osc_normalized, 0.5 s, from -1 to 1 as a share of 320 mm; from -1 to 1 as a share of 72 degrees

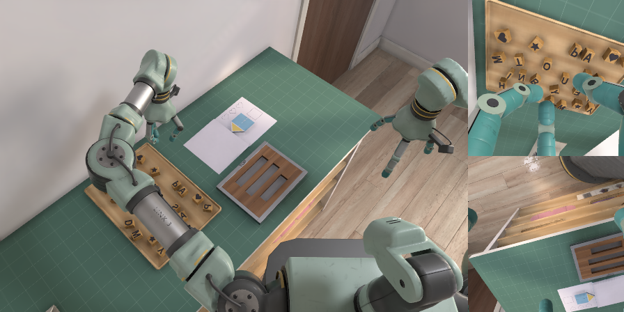R 423 -180 307, 0 0 -100, 0 100 0, 142, tips 0 -82 147, 71 41 147, -71 41 147. L 521 458 211, -16 15 -98, 6 -98 -16, 26, tips 0 39 147, 11 -6 147, -10 -6 147. Base. Camera -81 235 1046, 54 0 -84, 1 -100 1

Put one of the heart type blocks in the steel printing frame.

[0.000, 0.000, 0.000, 0.000, 0.000, 0.000, -1.00, 0.000, 0.000, 0.000, 0.000, 0.000, 0.000, 0.000, 0.000, 0.000, -0.123, -0.110, -0.231, 0.002, -0.068, 0.212, 0.64, 0.000, 0.000, 0.000, 0.000, 0.000, 0.000, 0.000, 0.000, 0.000, 0.000, 0.000, 0.000]
